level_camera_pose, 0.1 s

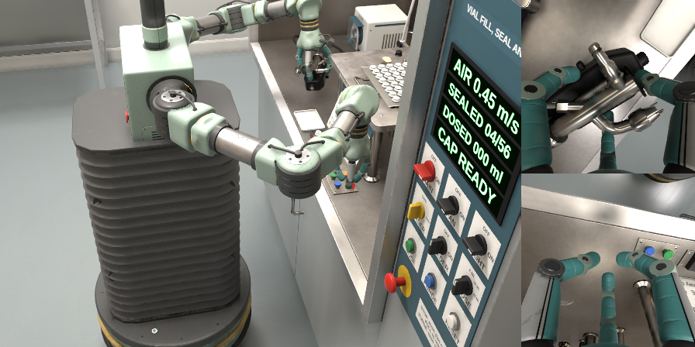R 244 991 1232, 0 100 -1, 14 1 99, 24, tips 0 -20 146, 17 10 146, -17 10 147. L 191 993 1813, 13 98 -17, -30 -12 -95, 72, tips 0 43 146, 42 -22 147, -36 -21 147. Base. Camera 1093, 1 62 78, 100 -1 0
R561748558500600499514501599024t500500500i500500500m500500500 L548748703513598483470488405072t500500500i500500500m500500500 B500500500

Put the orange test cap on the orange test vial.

R560749573500600500513500599025 L551750706504598481484481403057t499497500i465510489m535504488
